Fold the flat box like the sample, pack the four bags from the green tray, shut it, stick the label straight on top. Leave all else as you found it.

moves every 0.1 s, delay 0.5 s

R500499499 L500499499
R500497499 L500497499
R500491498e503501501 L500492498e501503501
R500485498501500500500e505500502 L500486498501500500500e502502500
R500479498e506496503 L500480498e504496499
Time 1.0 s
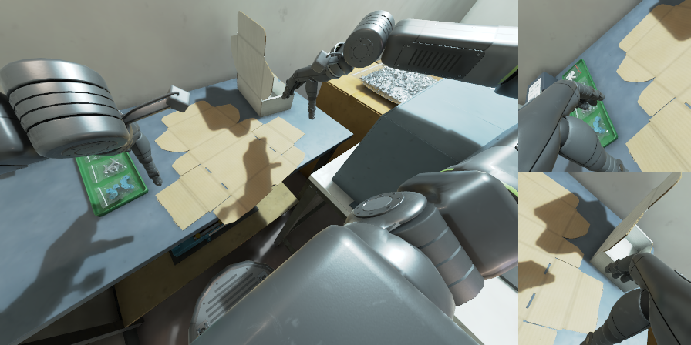C555 R530576368500600500441500581096t515488623i521606624m504606625r487607622l472604602e605519300 L440578309500600500559500419096t515512623i521394624m504394625r487393622l472396602e387534247 E464549

R500476498e505493504 L500476498e505491498
R500471499e504492504 L500472499e506488498
R499473499e503492504 L500473499e506487498
R499476499e503492503 L499477499e505487498
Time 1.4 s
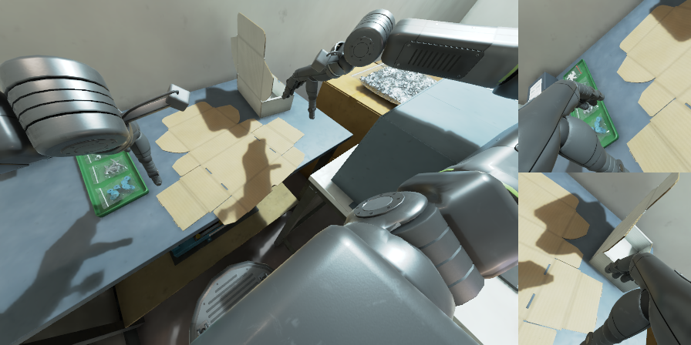C555 R529576369500600500441500581096t515488623i521606624m504606625r487607622l472604602e606521302 L439577310500600500559500419096t515512623i521394624m504394625r487393622l472396602e386537248 E464549

R499480499e502492503 L499480499e504487498
R499483499e502492502 L499483499e504488498
R499483499e502492502 L499483499e504488499
R499483499e502493502 L499483499e504488499
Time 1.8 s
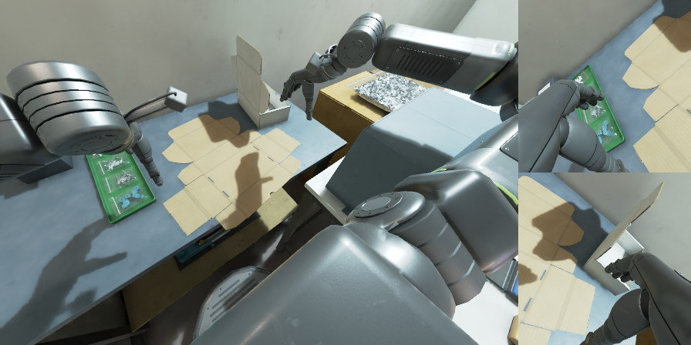C553 R526575373500600500441499581096t515488623i521606624m504606625r487607622l472604602e604528308 L436577314500600500559500419096t515512623i521394624m504394625r487393622l472396602e385543251 E464549

R499482499e501494503 L500483499e504488499
R499481499e501493503 L500482499e504488499
R499480500e501492503 L499481499e504487499
R499479499e500493503 L499480499e504486499
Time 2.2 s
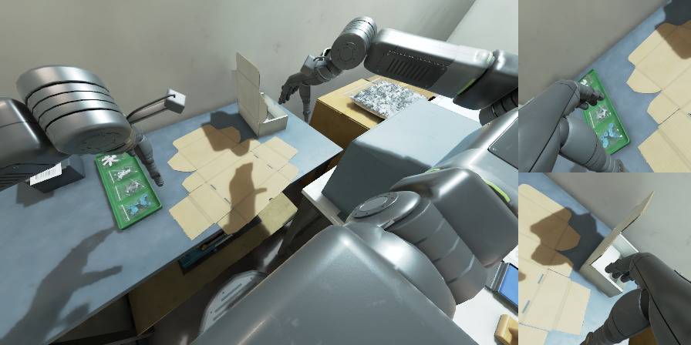C551 R524576376500600500441500581096t515488623i521606624m504606625r487607622l472604602e603532312 L434577317500600500559500419096t515512623i521394624m504394625r487393622l472396602e384545252 E464549

R499480499e500495503 L499481499e504487500
R499481499e499496504 L499482499e504488500
R499481500e499493504 L499481499e504487500
R499477500e499483502 L499477499e504486501
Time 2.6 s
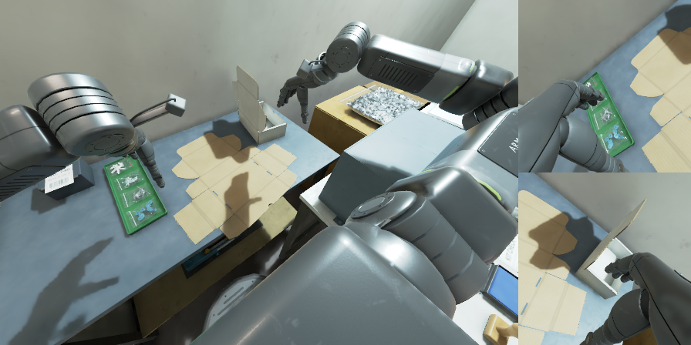C550 R522576379500600500441500581096t515488623i521606624m504606625r487607622l472604602e601538315 L432578319500600501559501419096t515512623i521394624m504394625r487393622l472396602e384549254 E464549

R499479499e500478500 L500480499e504488502
R499482499e500478499 L500483499e504490502
R499482499e500479499 L500483499500500500500e504491502
R499483499e500480500 L499483499e505494502
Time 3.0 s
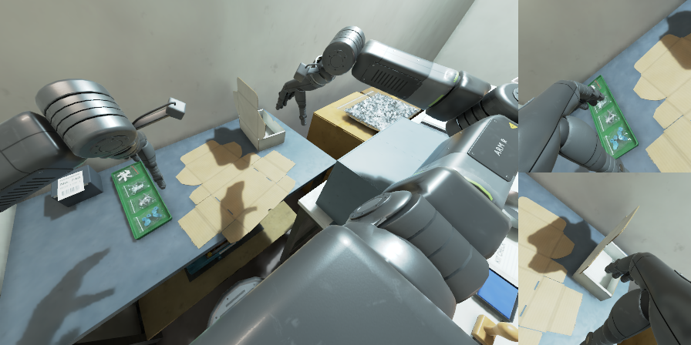C550 R521577380500600500441500581096t515488623i521606624m504606625r487607622l472604602e600544318 L430579321500600501559500419096t515512623i521394624m504394625r487393622l472396602e384552255 E464549

R499486499e500485501 L499486499e504495502
R499491499e500491501 L499491499e504501502
Re500498501 Le503506502
R499498499500500500500 L500499498
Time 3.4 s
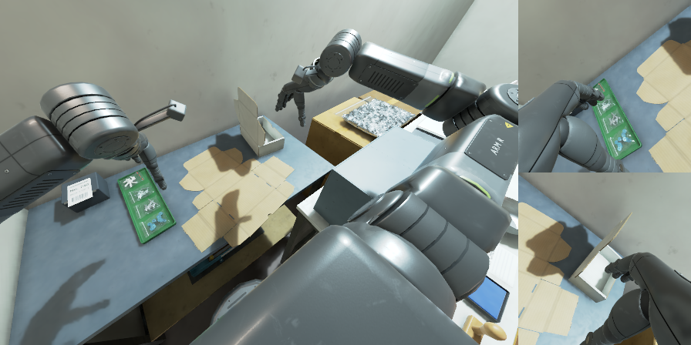C549 R520577381500600500441500581096t515488623i521606624m504606625r487607622l472604602e599542319 L430579322500600500559500419096t515512623i521394624m504394625r487393622l472396602e384556256 E464549

hold
R500497498 L500498498500500500500
hold
E501500
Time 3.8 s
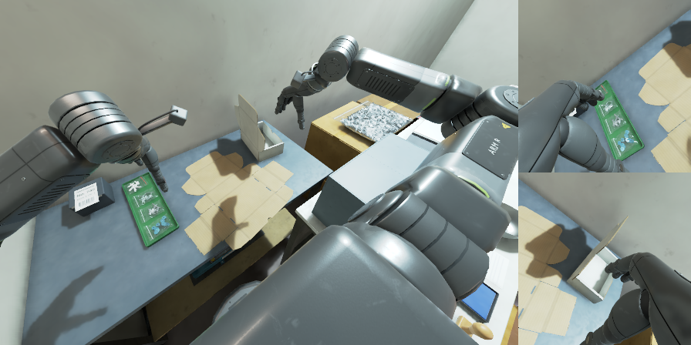C549 R520580382500600500441500581096t515488623i521606624m504606625r487607622l472604602e599544319 L429582322500600500559500419096t515512623i521394624m504394625r487393622l472396602e385562257 E464549

E516500
E545501
E579502
E603503
